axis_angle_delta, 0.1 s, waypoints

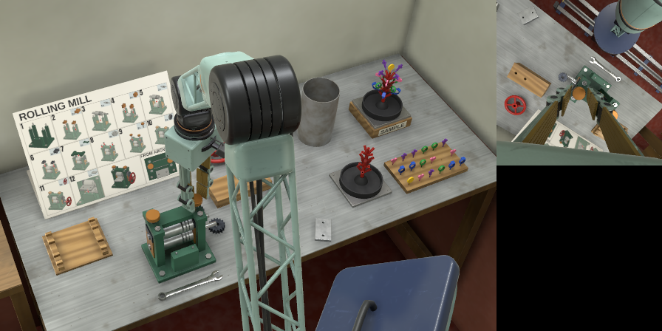R -79 -594 201, 0 0 -100, 90 44 0, 42. Base. Camera 411 469 1611, -34 -58 -74, -88 47 4

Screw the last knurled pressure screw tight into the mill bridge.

position: 0.0 0.0 0.0; rotation: 0.00 0.00 1.00 28.1
base: 0.0 0.0 0.0
